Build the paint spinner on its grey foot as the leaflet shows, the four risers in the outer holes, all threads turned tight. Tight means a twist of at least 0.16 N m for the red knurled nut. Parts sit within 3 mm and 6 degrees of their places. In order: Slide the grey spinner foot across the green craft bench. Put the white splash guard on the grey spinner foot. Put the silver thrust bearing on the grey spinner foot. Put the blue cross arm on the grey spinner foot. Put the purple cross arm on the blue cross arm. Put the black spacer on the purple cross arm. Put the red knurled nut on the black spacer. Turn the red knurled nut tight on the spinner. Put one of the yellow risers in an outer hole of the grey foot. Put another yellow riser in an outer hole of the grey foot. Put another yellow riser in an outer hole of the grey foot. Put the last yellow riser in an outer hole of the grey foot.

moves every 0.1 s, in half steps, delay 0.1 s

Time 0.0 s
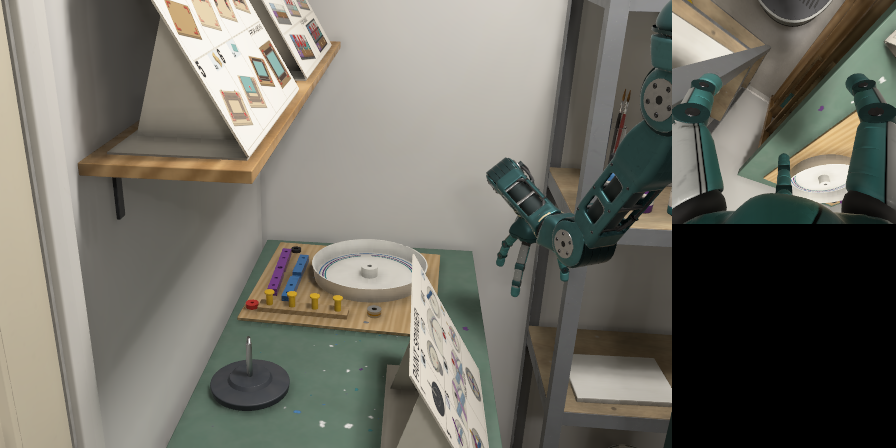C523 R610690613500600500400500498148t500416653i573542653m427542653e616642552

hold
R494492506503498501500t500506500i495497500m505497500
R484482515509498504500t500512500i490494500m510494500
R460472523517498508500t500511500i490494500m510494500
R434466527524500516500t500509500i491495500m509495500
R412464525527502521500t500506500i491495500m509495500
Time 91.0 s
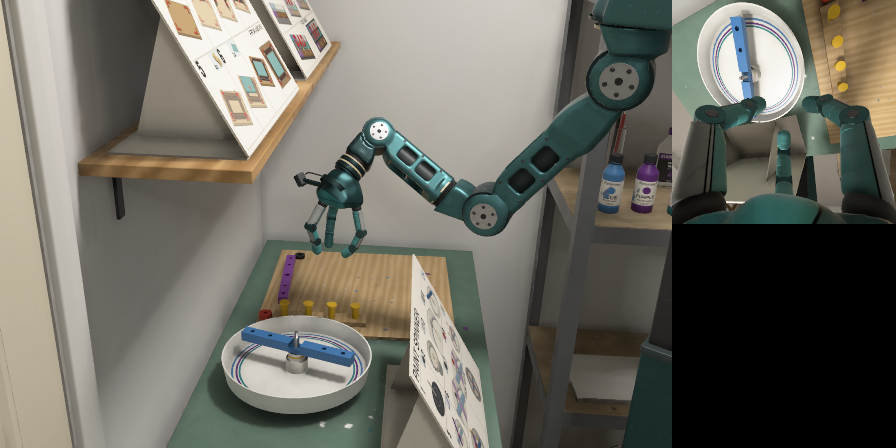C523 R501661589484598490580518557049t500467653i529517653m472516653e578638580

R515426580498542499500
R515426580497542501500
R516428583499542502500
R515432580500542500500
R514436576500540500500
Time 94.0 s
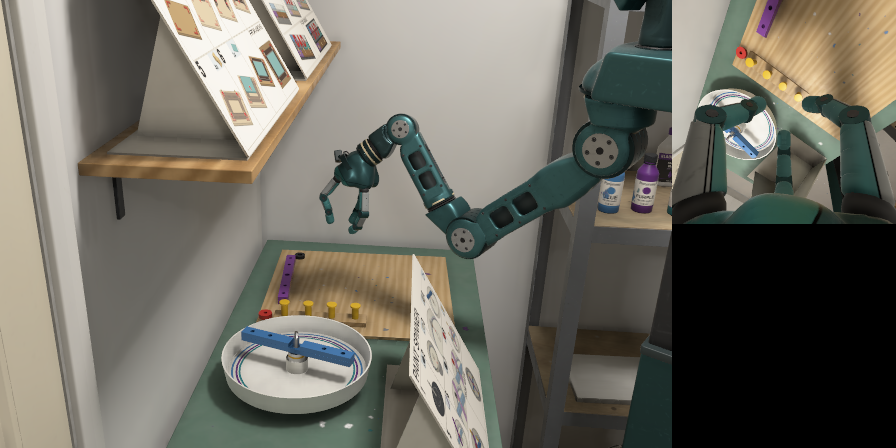C523 R508666624479598500598521499049t500467653i529517653m472516653e574661597

R500542500e500542500
R500542500e500542500
R500540500e500542500
R500542500e500542500
R500542500e500542500
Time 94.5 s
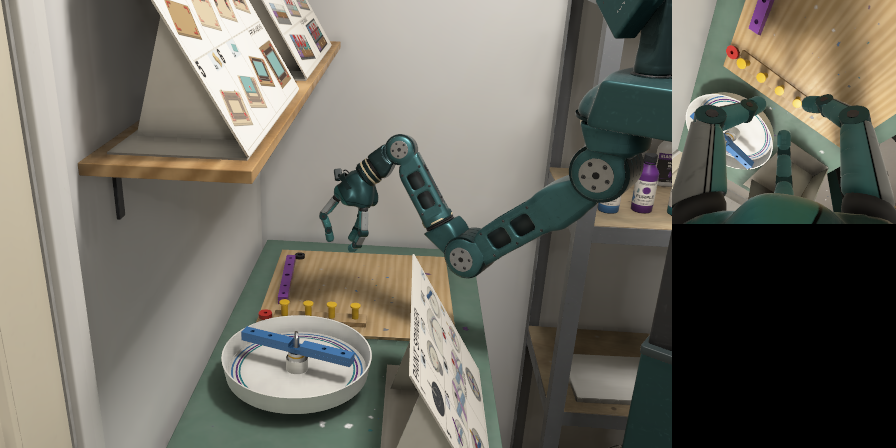C523 R508676624479598500598521499049t500467653i529517653m472516653e574669597

R500542500e500542500
R500540500e500542500
R500542500e500542500
R500542500e500542500
R500540500e500542500
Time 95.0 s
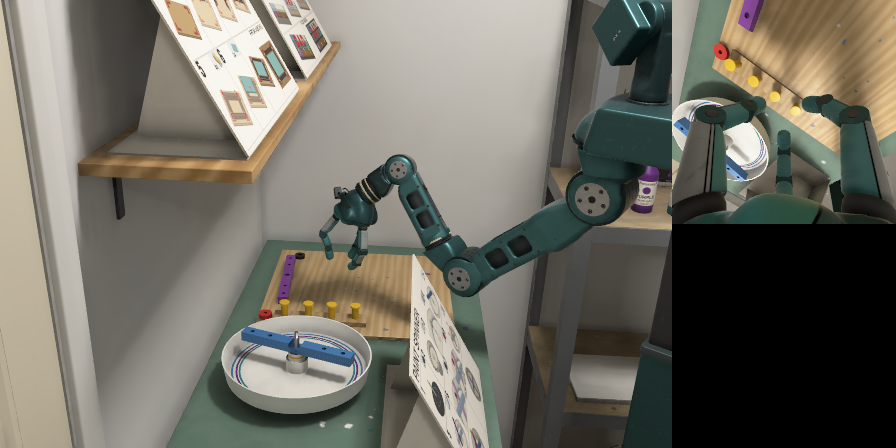C523 R508688624479598500598521499049t500467653i529517653m472516653e574683597

R500540500e500542500
R500540500e500542500
R500536500e497540501
R500528500e494534505
R500520500e497524503
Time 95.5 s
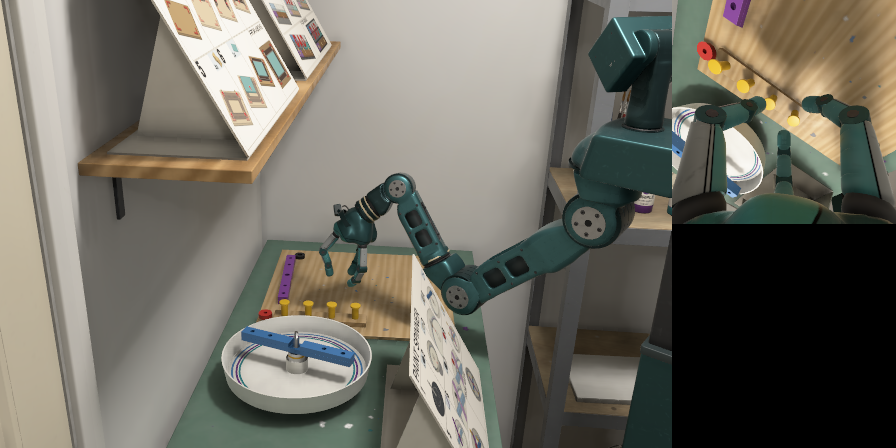C523 R508697624480598500598520499049t500467653i529517653m472516653e574692597

Re500512500
hold
hold
hold
hold
R492492504
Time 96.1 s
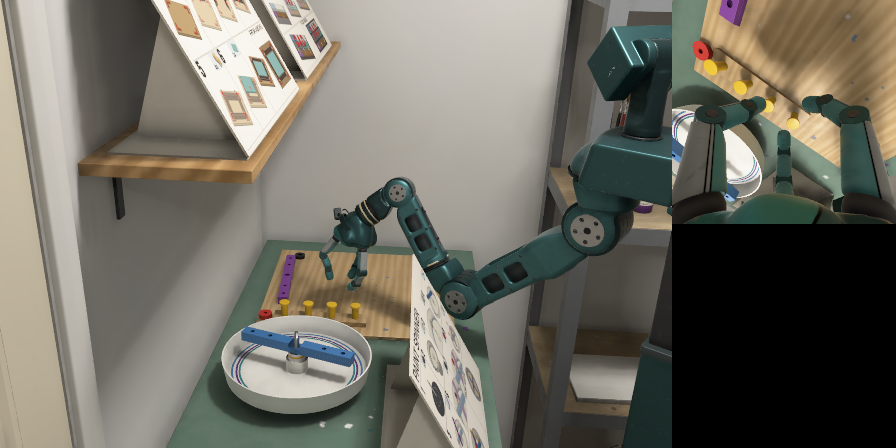C523 R508699624479598500598521499049t500467653i529517653m472516653e574695597

R480482511
R457486522
R436500532
R423516539
R420524542
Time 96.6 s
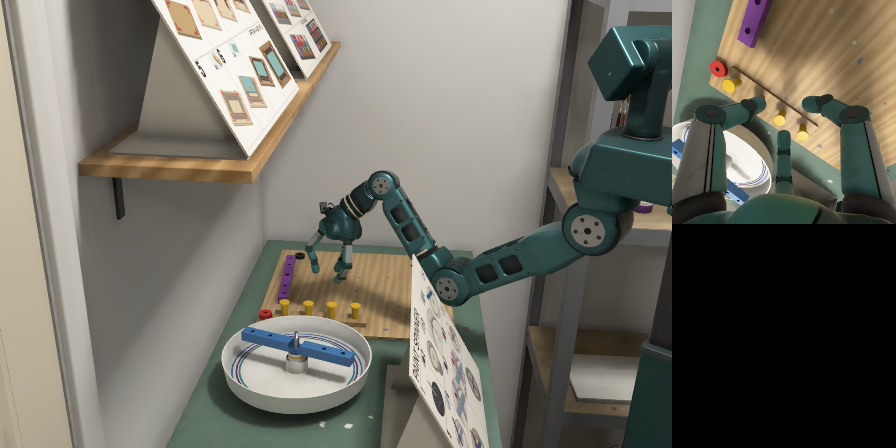C523 R496698630480598499598520499049t500467653i529517653m472516653e567686601

R424530542
R429530539
R437530533
R445528529
R455526524
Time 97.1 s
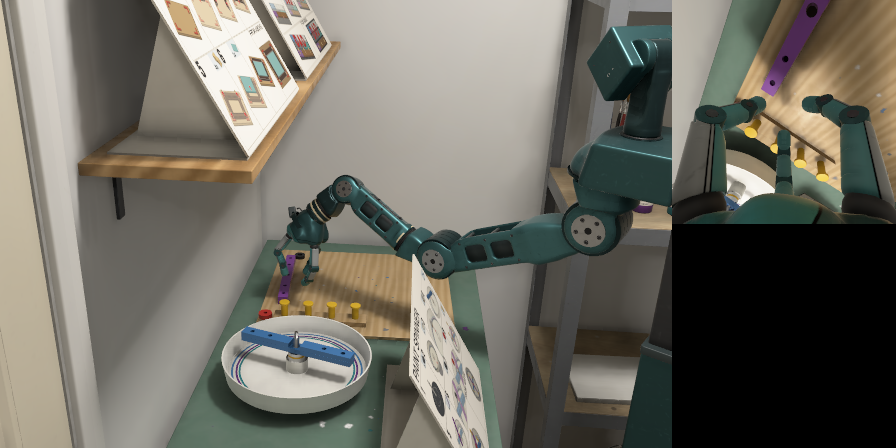C523 R480705639481598499598519499049t500467653i529517653m472516653e561674604

R465522519501502503500
R477516512
R490508505
R497504501
hold
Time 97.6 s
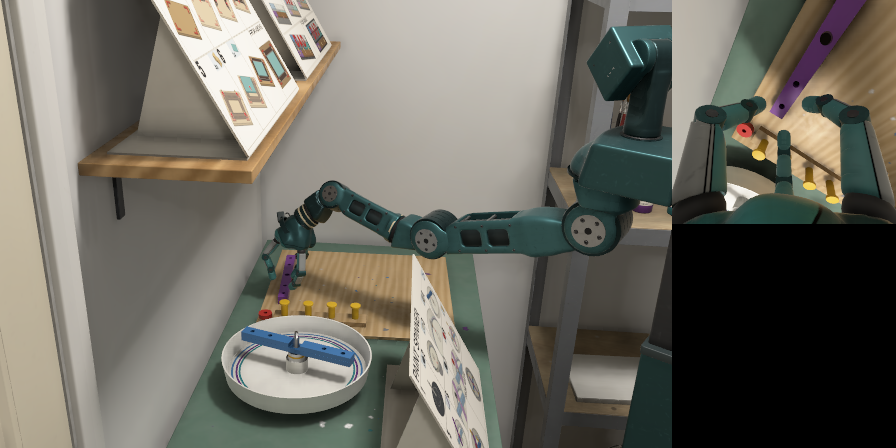C523 R473709643480598500598520499049t500467653i529517653m472516653e557663606

hold
hold
hold
R499512502
R499524502
R499536502
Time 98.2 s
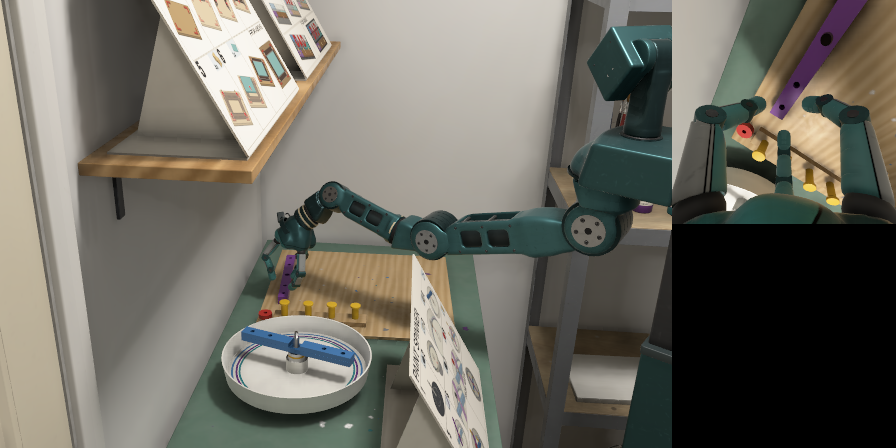C523 R473711643480598500598520499049t500467653i529517653m472516653e557664606

R500540500
R500534500
R500524500
hold
hold
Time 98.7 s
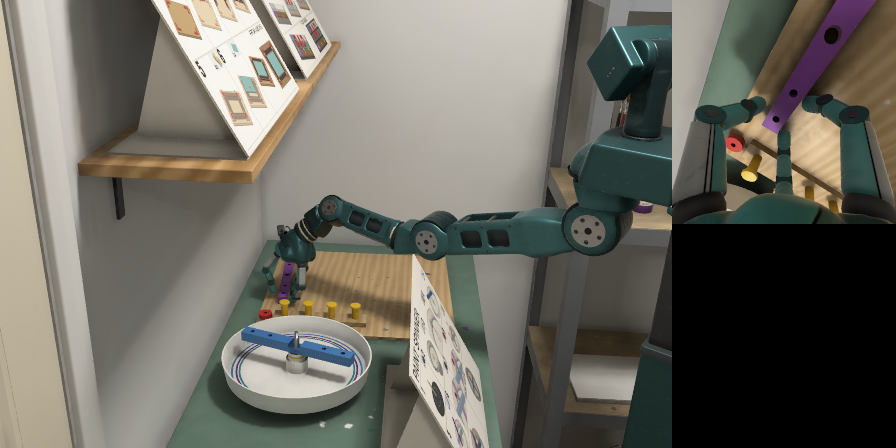C523 R473719643480598500598520499049t500467653i529517653m472516653e557664606

R500500500
hold
Rt500510500i495497500m504497500
Rt500507503
Rt500507503
Rt500507502
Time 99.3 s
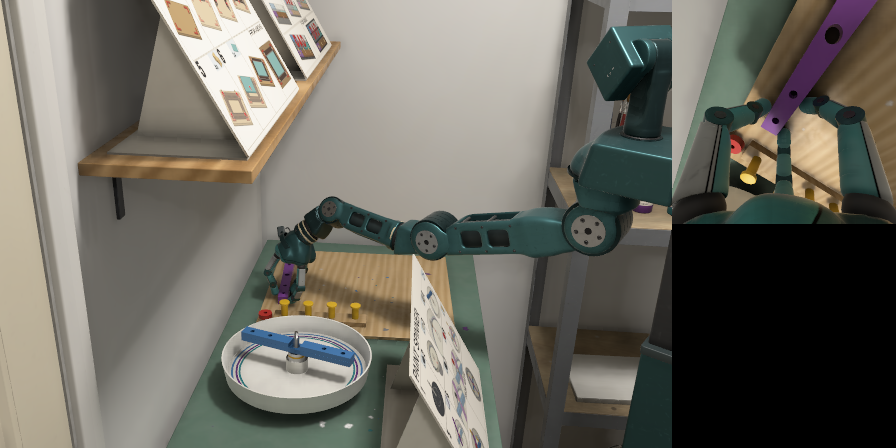C523 R473719643479598500598521499039t500474654i525514653m475514653e557664606

Rt500512499
Rt500512499
Rt500514497i498499499m502499499
Rt500517495i497498499m503498499
Rt500521491i496498498m505497498
Rt500523489i495497498m506497498
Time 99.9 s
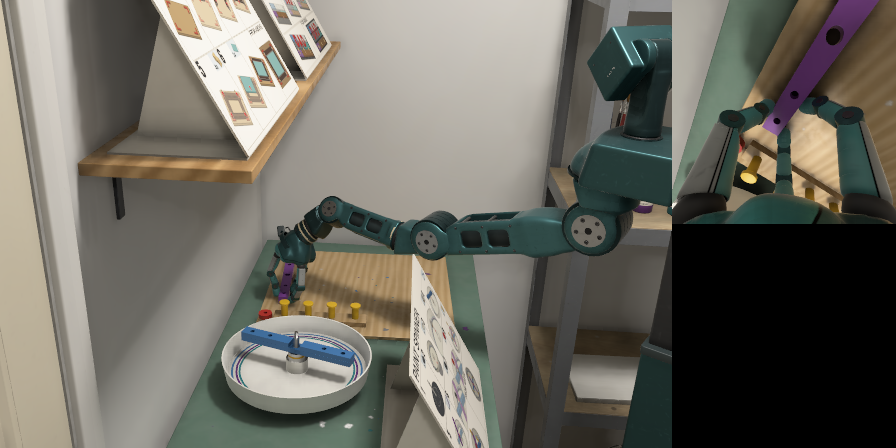C523 R473719643479598500598521499036t500479657i525514653m475515653e557664606

Rt500523489i494496497m507496497
Rt500524489i493496497m509495497
hold
R500498500
R500484500
R500466500501500503500
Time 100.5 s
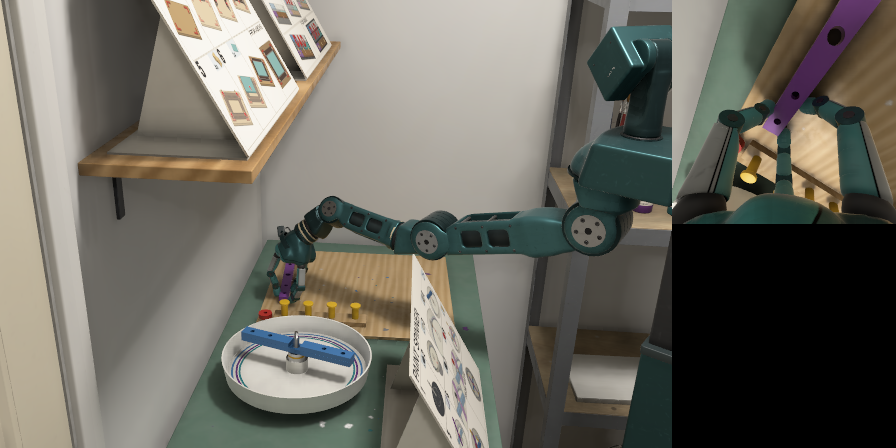C523 R473719643480598500598520499035t500479656i525514653m475514653e557664606

R508448496
R519444491
R533448483
R545458476
R556464469
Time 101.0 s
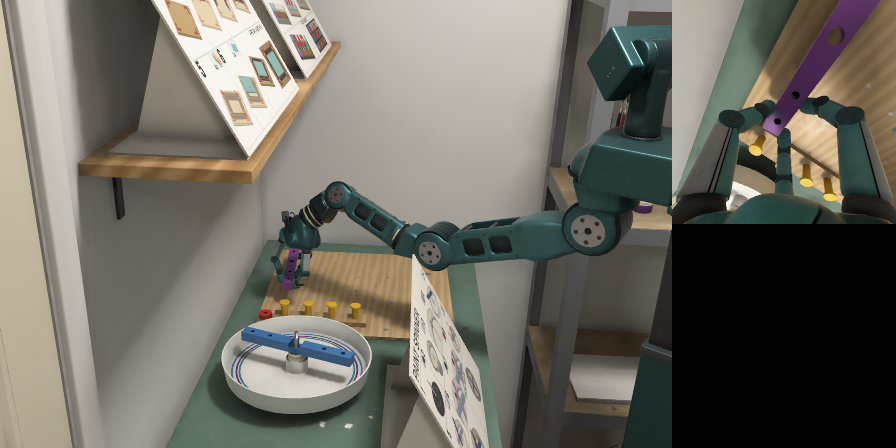C523 R478706640478598500598522499035t500479656i525515653m475514653e561674604

R565466466
R575470460
R583472456
R583476454
R578482457
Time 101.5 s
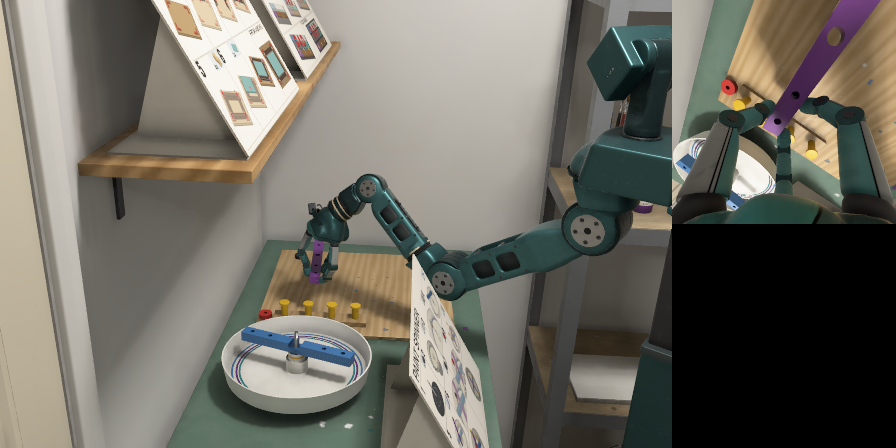C523 R495699631478597501597522499035t500479656i525515653m475514653e568687600

R560492468
R538498480
R518500489
hold
R500500500
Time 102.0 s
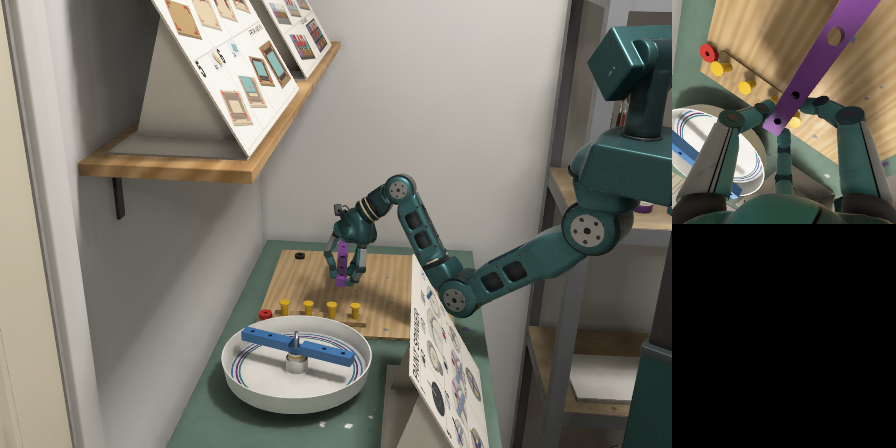C523 R508697624478598500598522499035t500479656i525515653m475514653e573694598

hold
hold
R500494500
R500486500e498486499
R500476500e500476500
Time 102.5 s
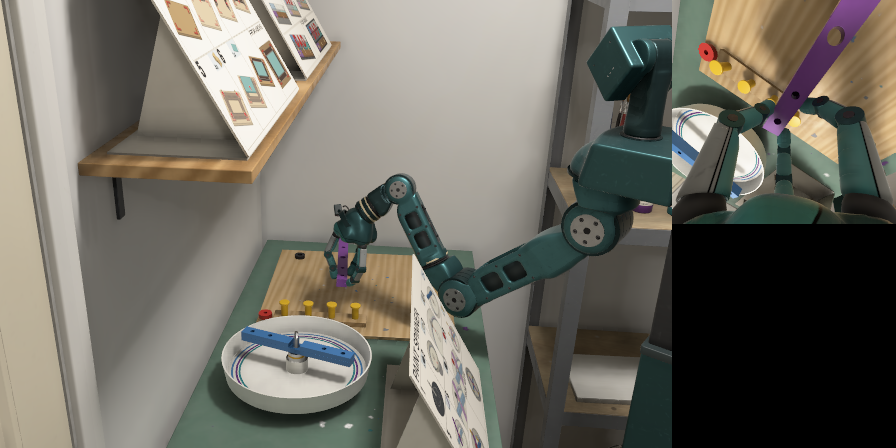C523 R508696624479598500598521499035t500479656i525515653m475514653e573693598

R500468500e501468498
R503462499e500462500
R500454500e497456501
R500446500e494450505
R500450500e495452503
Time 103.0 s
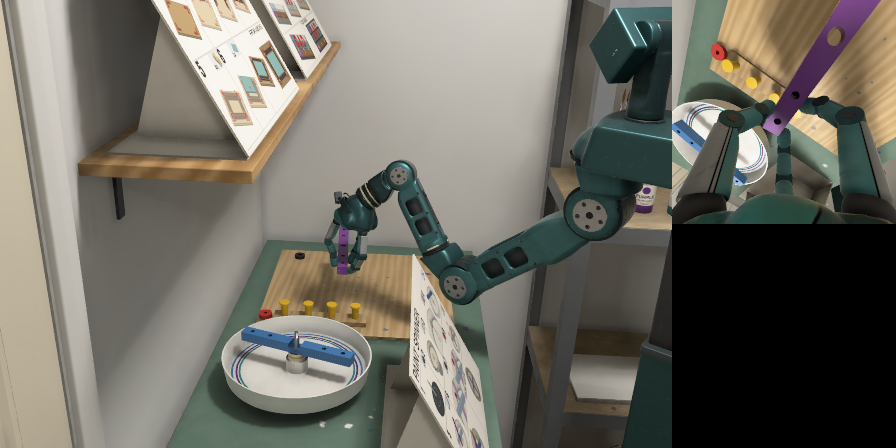C523 R508687624479598500598521499035t500479656i525515653m475514653e573685598

R500456500e498456499
R500458500e500456500
R500454500e498456499
R501458498e500458500
R503458499e500458500
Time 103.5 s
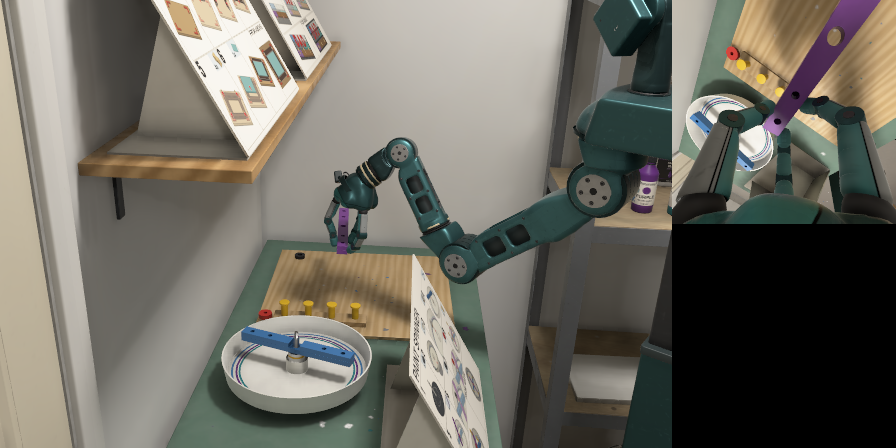C523 R508675624479598500598521499035t500479656i525515653m475514653e572673598

R500458500e500458500
R500456500e497456501
R500458500e498458499
R500458500e500458500
R500458500e500456500
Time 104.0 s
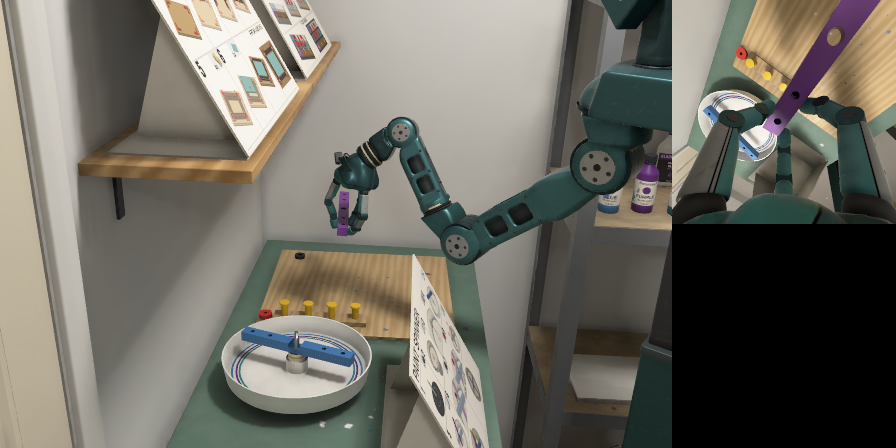C523 R508664624479598500598521499035t500479656i525515653m475514653e572662598

R502458501e500456500
R502456501e500456500
R500456500e498456499
R500454500e498456499
R501456498e498456499
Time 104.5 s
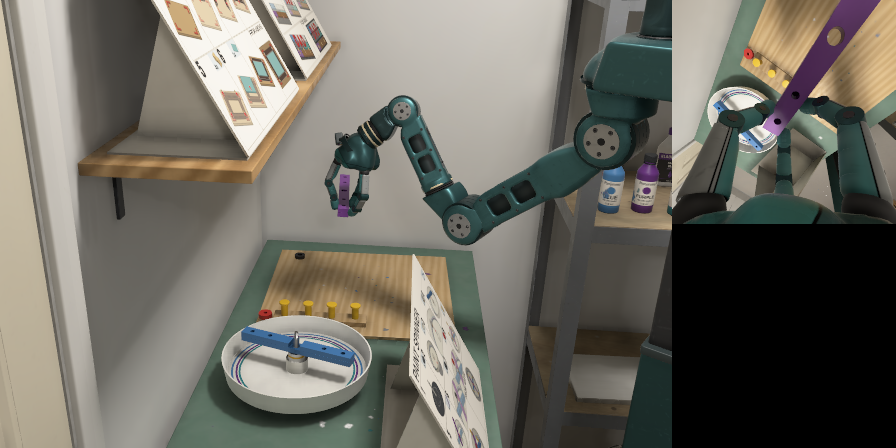C523 R508653624479598500598521499035t500479656i525515653m475514653e572650598

R501456498e500456500
R500458500e500456500
R500456500e500456500
R500456500e498456499
R500456500e498458499
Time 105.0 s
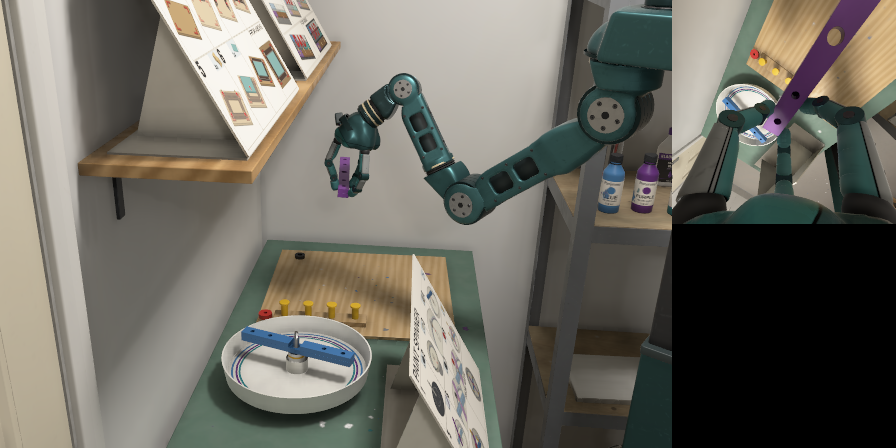C523 R508641624479598500598521499035t500479656i525515653m475514653e572639598

R500458500e500458500
R500462500e503460499
R502468501e505464497
R502476501e503472497
R500484500e501484498
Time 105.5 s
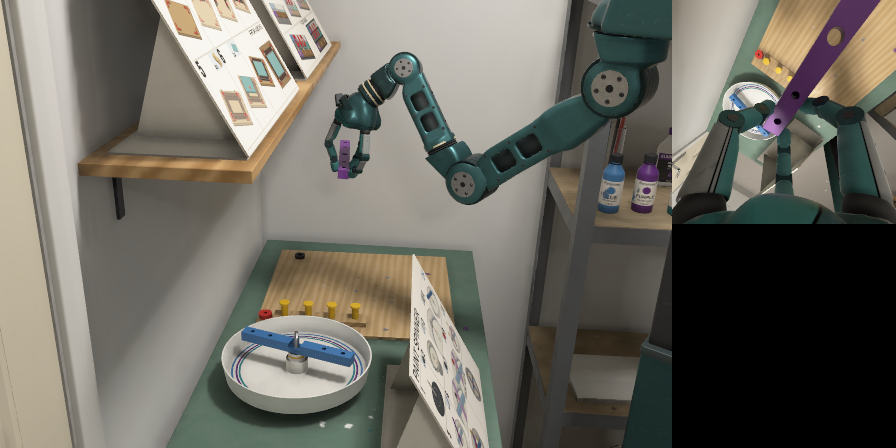C523 R508631624479598500598521499035t500479656i525515653m475514653e573628598

hold
hold
hold
hold
hold
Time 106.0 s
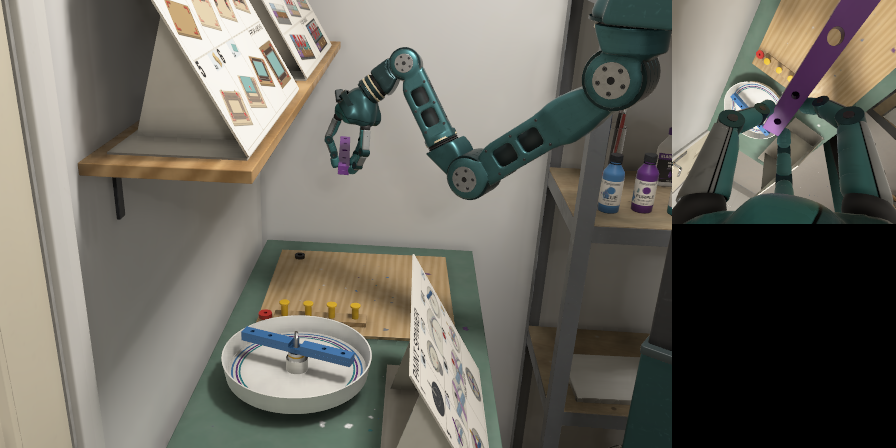C523 R508629624479598500598521499035t500479656i525515653m475514653e573626598

R503510499512488495500
R503524497526474491500
R502534494535464488500
R498536493540458487500
R492534493540452487500
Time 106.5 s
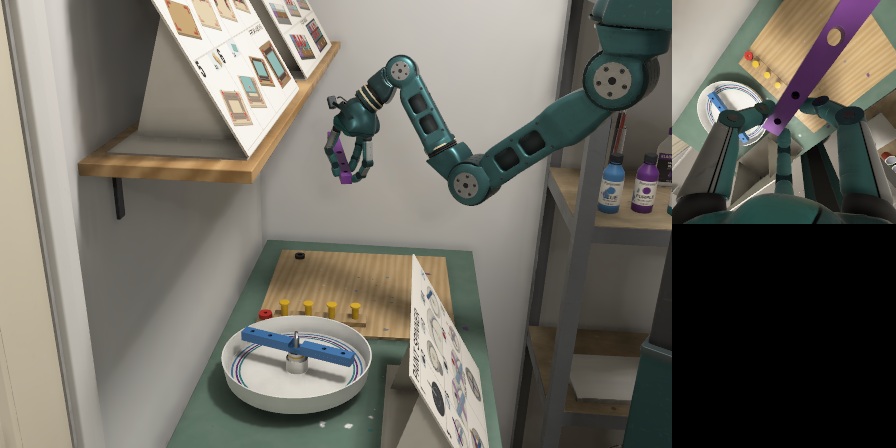C523 R508636624484597518596511526035t500480656i525515653m475514653e573629593

R490530493540452487500
R483524493539450489500
R480520490538450491500
R475518486536450492500
R470514482536448492500
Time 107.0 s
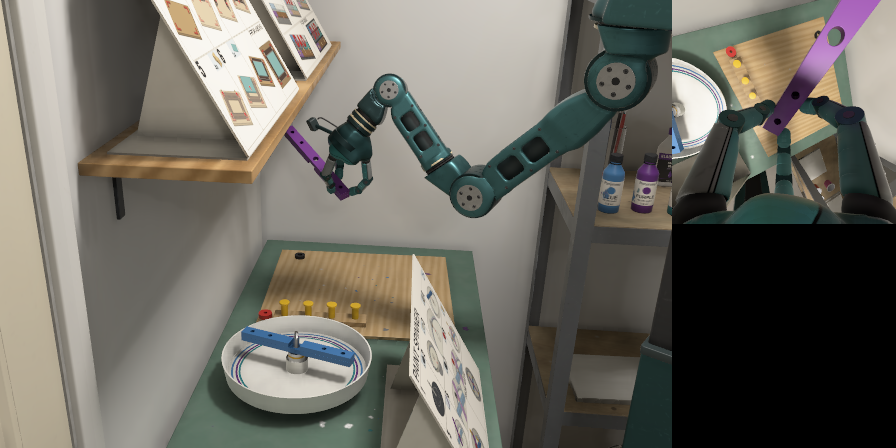C523 R504642622481589541577488562035t500479656i525514653m475514653e573632588

R467512479536446492500
R464510474535446494500
R459508471533446495500
R456506467533446495500
R455506463532446497500
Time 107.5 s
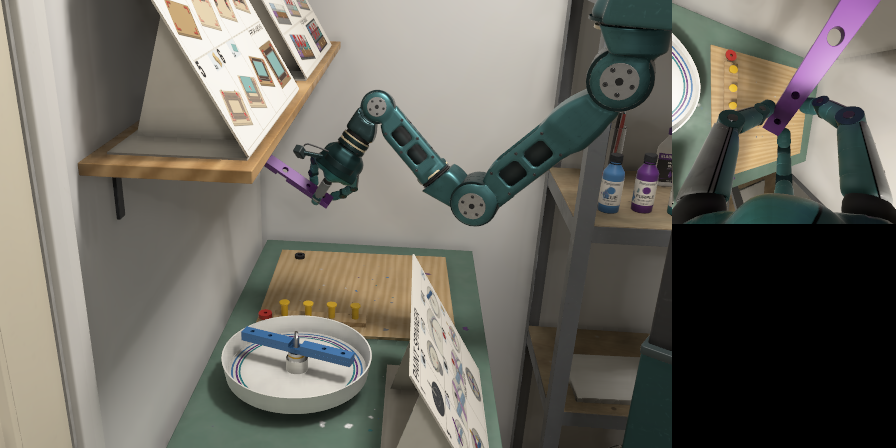C523 R494645616462576553539461583035t500479656i525514653m475515653e572633581

R455506457530444499500
R455504450530444499500
R455502448530444499500
R454504444530444499500
R456504440527444500500
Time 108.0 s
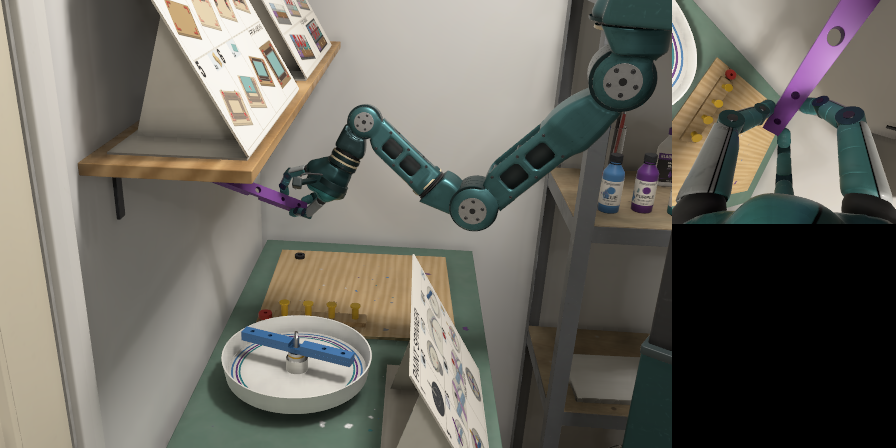C523 R480646602436561546491435575035t500480656i525514653m475515653e570633575

R459504435527444500500
R461502431527444500500
R463504430527444502500
R468506427527442502500
R473506425527442502500
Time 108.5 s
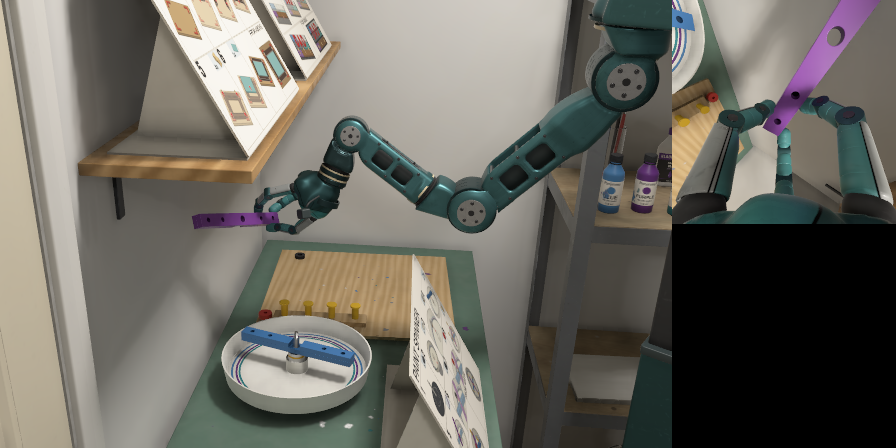C523 R469647586419553524462420547035t500479656i525514653m475515653e568632570

R476504423527442502500
R479506425527444502500
R482508423529444503500
R488510425528444504500
R494512425526444504500
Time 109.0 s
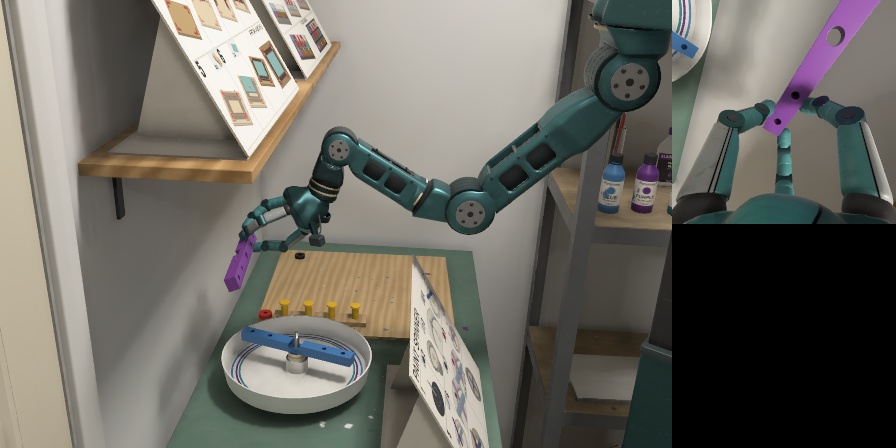C523 R463649564414550493450413501035t500479656i525514653m475515653e565631565

R499512429527444502500
R500512431529444503500
R505514435529444503500
R509516438528446504500
R511518443530446505500
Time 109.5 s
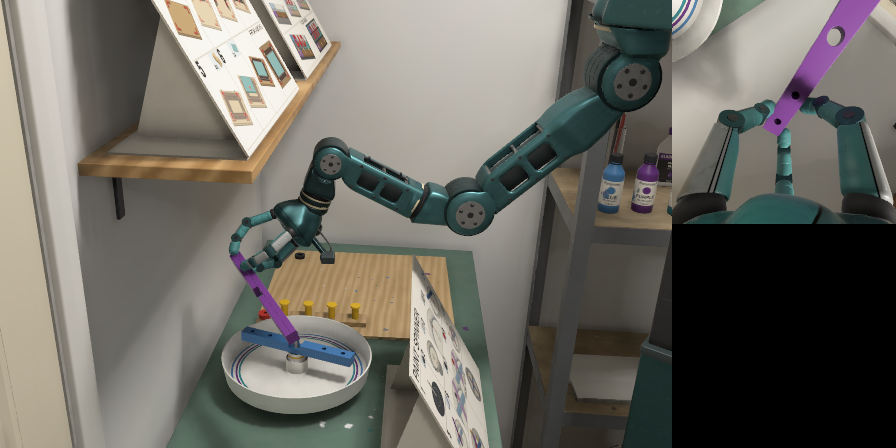C523 R464653543426554461467419451035t500480656i525514653m475515653e563629559

R514520448530446503500
R517520451532446504500
R519522458532446504500
R521522465534446504500
R521522471535448502500
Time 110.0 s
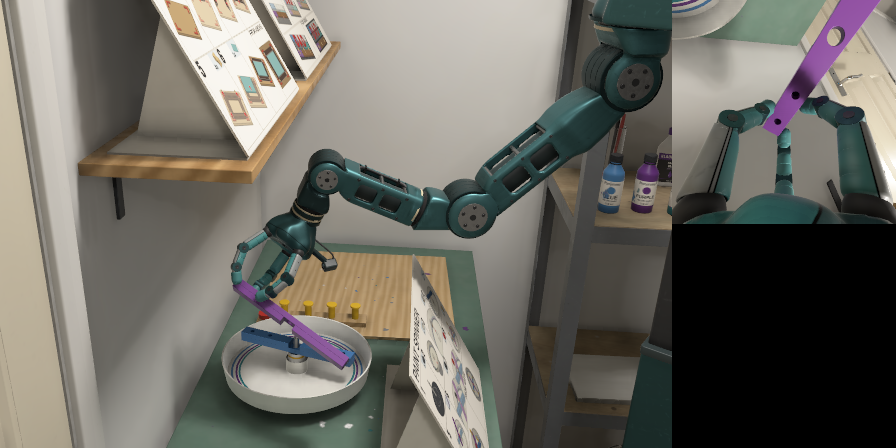C523 R468659532445565448498436423035t500480656i525514653m475514653e563628555

R522524475537450503500
R520522481537450503500
R521524488539450504500
R518522495539450504500
R518522501541452504500
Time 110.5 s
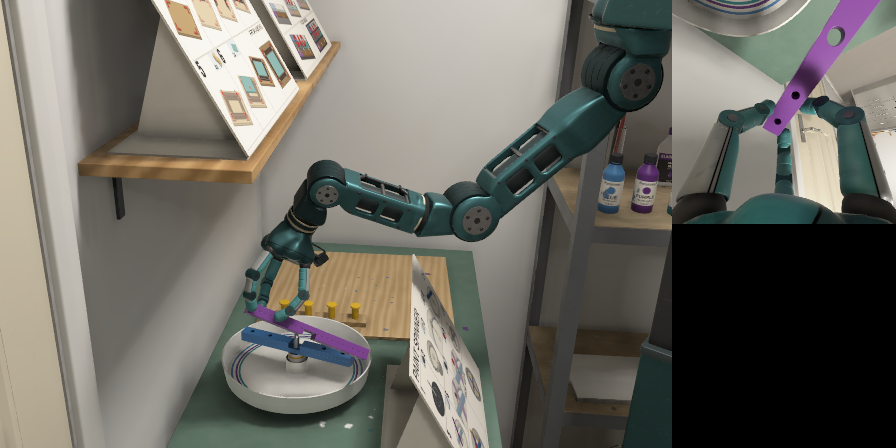C523 R474666527467582452539466414035t500480656i525514653m475514653e563628550

R517520507541452504500
R513518512543454503500
R512514516545456503500
R508510521545456503500
R505508525547456502500
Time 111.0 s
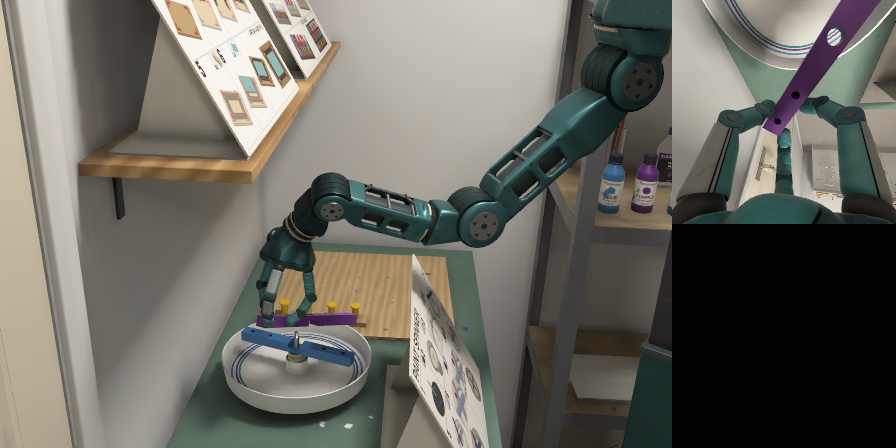C523 R478671530480595477573498432035t500480656i525515653m475514653e565629547

R502504528549458503500
R502506528547462504500
R500528519532474504500
R501556511516488501500
R501568504
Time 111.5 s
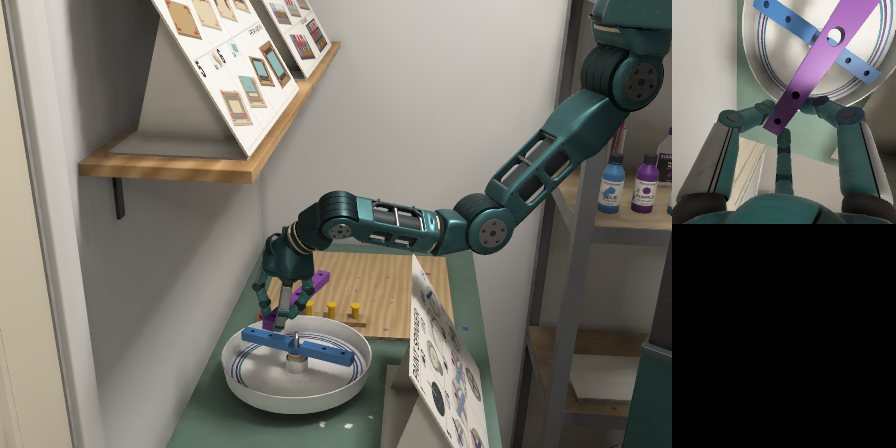C523 R478676537481598507590520462035t500480656i525515653m475514653e568631544

R500558500
R500536500
R500516500
hold
hold
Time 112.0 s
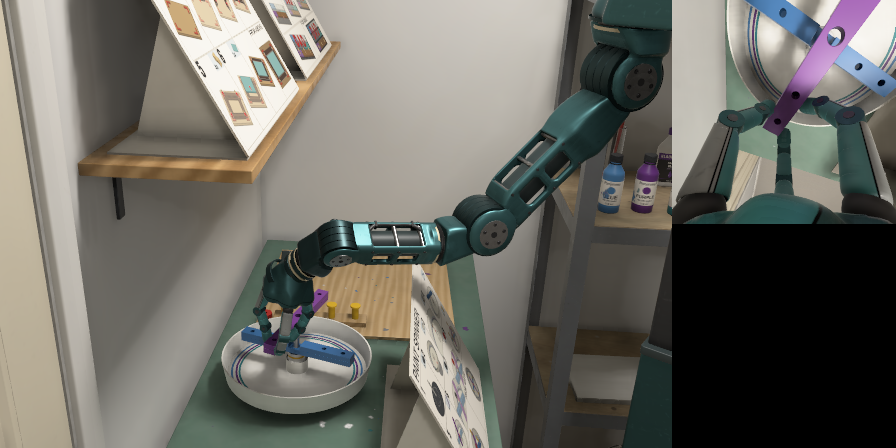C523 R478687537481598507591520463035t500480656i525515653m475514653e568632544

hold
R502500501502498501500
hold
hold
R500498500
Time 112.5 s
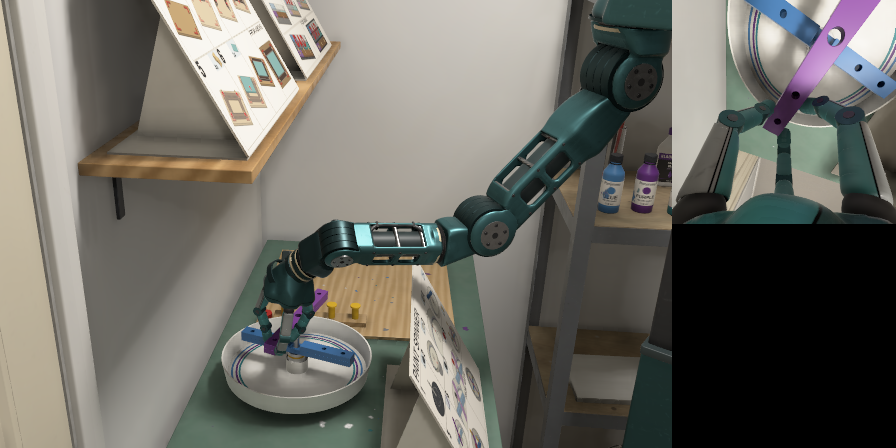C523 R478687537481598508591521463035t500480656i525515653m475514653e569632544

hold
R500500500
R497510501499500496500
R495522503498502493500
R492528504498502493500
R495528503498500493500
R497522501499500496500
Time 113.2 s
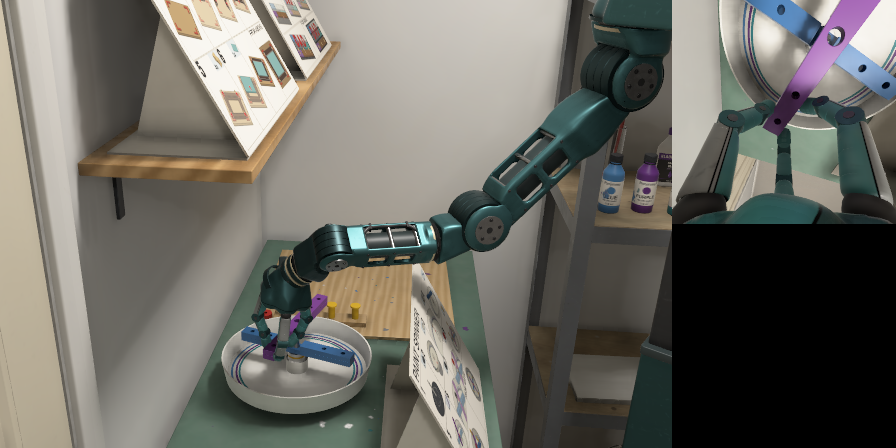C523 R477691538485599507591517462035t500480656i525515653m475514653e566629544

R500520500
R500522500
R503524499
R502520501
R500510500
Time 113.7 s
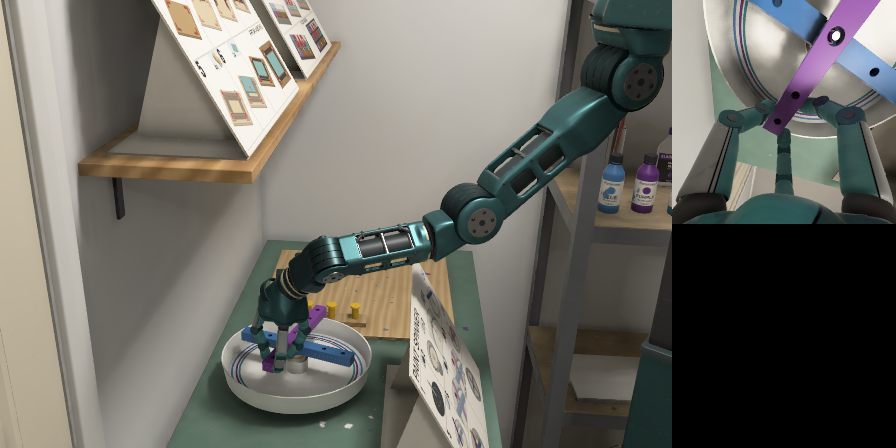C523 R477698538487599506591515462035t500480656i525515653m475514653e563626544

R500504500
R500500500
hold
hold
hold
R502500501
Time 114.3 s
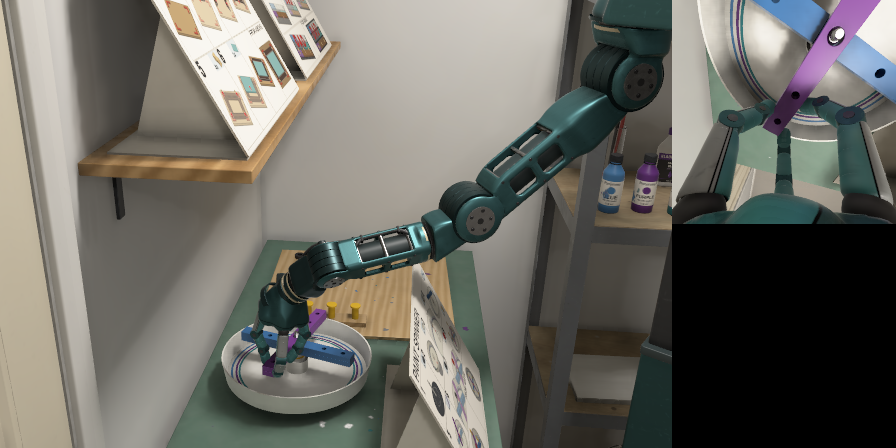C523 R477699538487599506591515462035t500480656i525514653m475514653e562625544

R502502501
R502504501
R500506500
R500510500
R500512500
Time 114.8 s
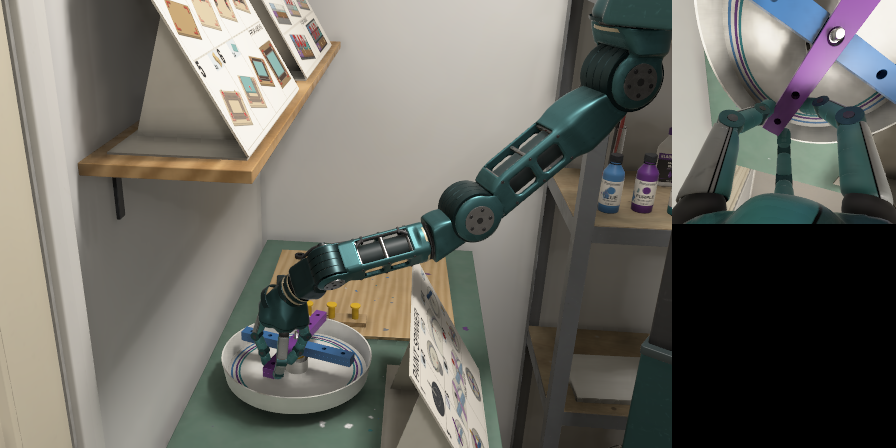C523 R477701538487599506591515462035t500480656i525514653m475514653e562625544

R502510501
R500504500
R500502500
R500500500502500501500
hold
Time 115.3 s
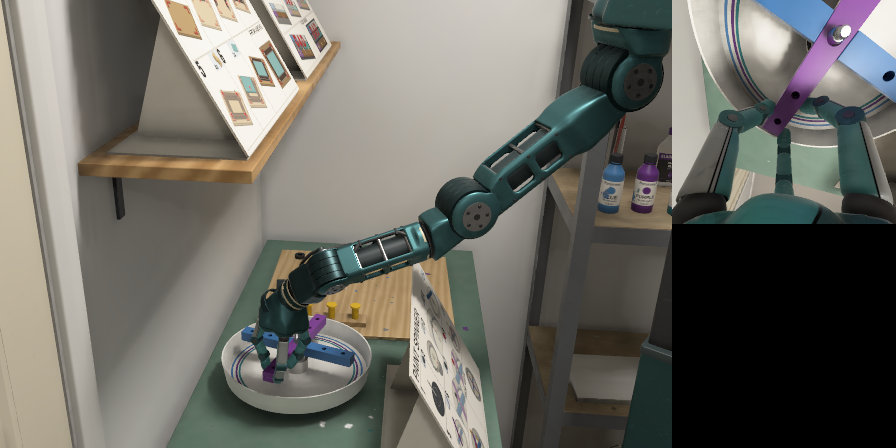C523 R477703538487599506591515462035t500480656i525514653m475514653e560623543

hold
hold
R502500501500500500500t500512496i496498499m504497499
Rt500501500i500500499m501500500
Rt500499500i501501500m499501500
Rt500499499i502501500m498501500
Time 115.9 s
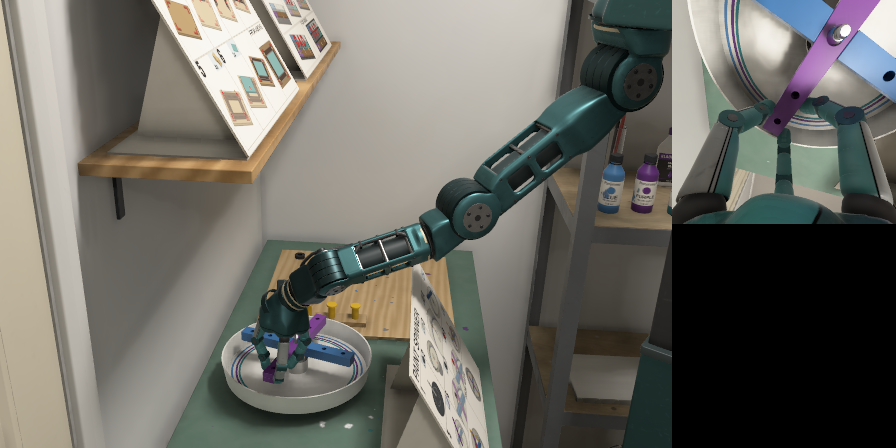C523 R477703538486599506591515463036t500478657i525515653m475514653e561624543

Rt500499499i503501500m497502500
Rt500498499i503502500m497502500
Rt500492497i508505500m493504499
Rt500488496i509505500m493504499
Rt500492497i505503500m496503500
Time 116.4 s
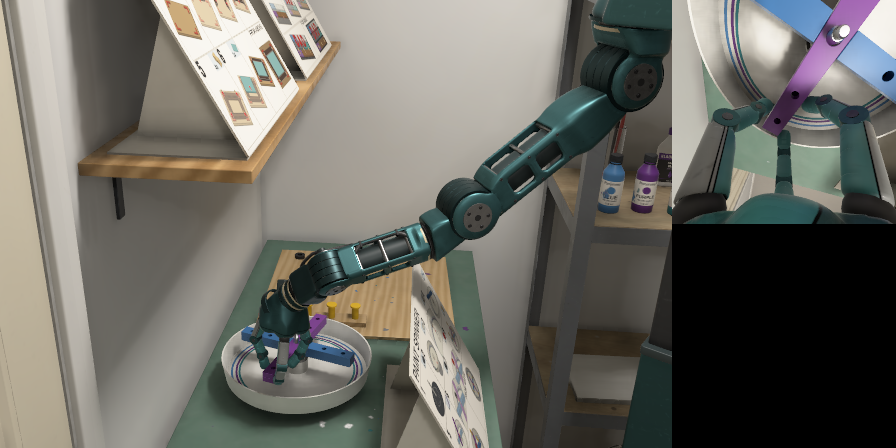C523 R477703538486599507591515462045t500474656i529517653m471517653e561624543

Rt500498499i501500500m499500500
Ri497499500m502499500
Rt500502500i496498500m504498500
Ri496498500m504497500
Ri496498500m504498500
Ri496498500
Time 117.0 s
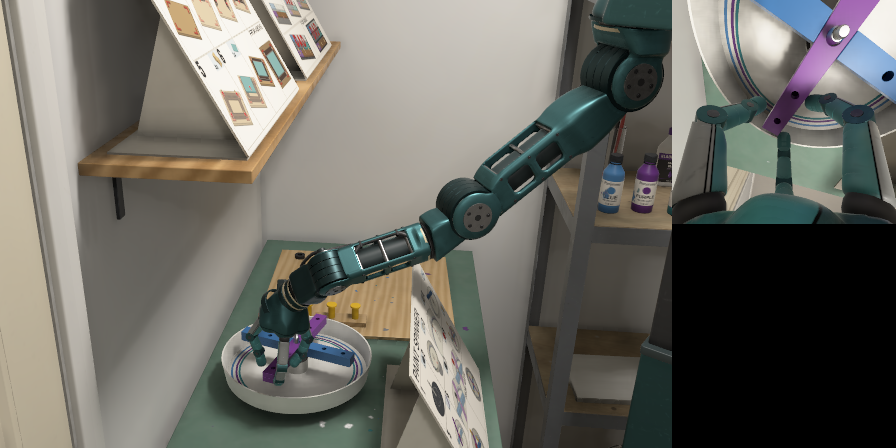C523 R477703538486599507591515462051t500468653i531518653m470517653e561624543

R500490500t500503500i496498500m504498500
R499472502t500503499i498499499m502499499
R502452507t500510497i490494496m511494496
R509438518500502500500t500503499i497499499m502499499
R519428533498506499500t500507498i491495497m508495497
